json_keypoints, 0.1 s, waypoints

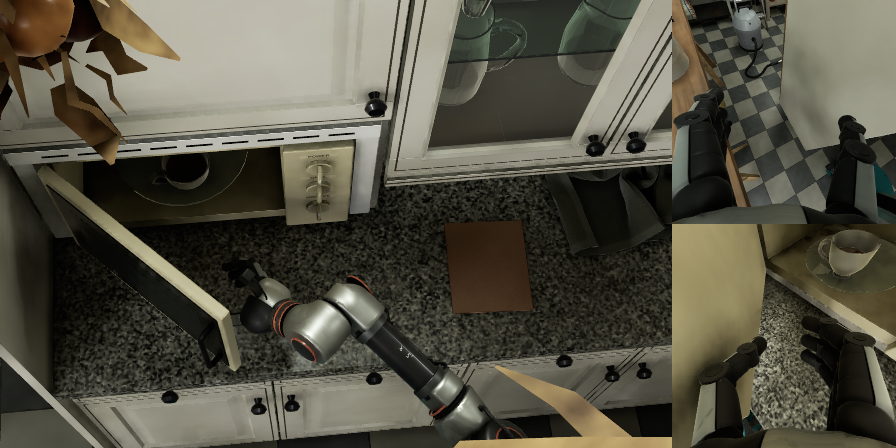R 570 -105 160, 54 63 -56, 75 -66 0, 39, tips 0 -30 145, 23 28 146, 0 27 147, -23 27 146. L 575 529 344, 68 -39 -62, -49 -87 1, 126, tips 0 76 145, 23 -74 147, 0 -74 147, -23 -74 147. Camera -11 -200 1851, 37 -6 -93, -9 -100 2
{"right": {"points": [504.8, -180.3, 226.6, 547.8, -85.8, 159.6, 592.5, -124.7, 159.6], "thumb": [0.0, -29.5, 145.1], "index": [23.0, 28.2, 146.4], "middle": [0.0, 27.4, 146.6], "ring": [-23.0, 27.1, 146.4]}, "left": {"points": [493.1, 576.5, 418.0, 539.1, 465.8, 344.7, 611.0, 593.0, 343.3], "thumb": [0.0, 75.8, 144.9], "index": [23.0, -74.1, 146.5], "middle": [0.0, -74.1, 146.5], "ring": [-23.0, -74.1, 146.5]}}

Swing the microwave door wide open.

{"right": {"points": [471.1, -145.3, 226.6, 509.5, -48.6, 159.6, 556.7, -86.2, 159.6], "thumb": [0.0, -29.8, 145.2], "index": [23.0, 28.1, 146.4], "middle": [0.0, 28.3, 146.5], "ring": [-23.0, 27.5, 146.1]}, "left": {"points": [493.5, 576.6, 417.7, 539.5, 465.9, 344.4, 611.3, 593.0, 343.1]}}
